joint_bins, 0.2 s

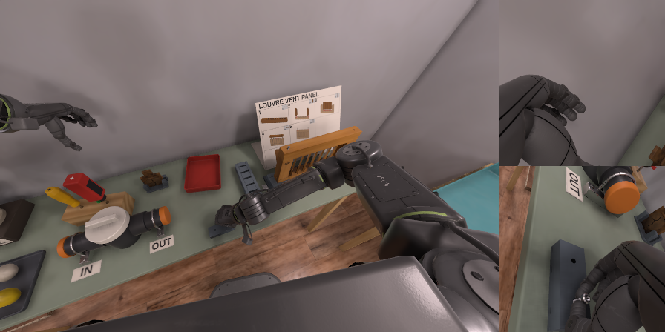R joints 68 28 -115 116 25 -41 46, 342 33 819, 5 -1 -100, 34 94 0, 0, tips 14 30 91, 16 44 92, 6 37 61, -8 34 54, -18 33 49. L joints 105 81 -91 114 79 -61 27, 514 341 1151, 14 -3 -99, -97 17 -14, 63, tips 13 -2 104, 18 -77 105, 4 -77 105, -11 -77 102, -23 -76 91. Torso joints 769. Base. Head -10 52. Camera 127 -11 1433, 61 -11 -79, -18 -98 0

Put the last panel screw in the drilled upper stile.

128 128 128 129 128 127 128 0 128 128 128 128 128 128 128 128 128 128 128 128 128 128 128 128 128 128 128 128 128 128 198 128 128 128 128 128 128 128 128 128 128 128 128 128 128 128 128 128 128 128 128 128
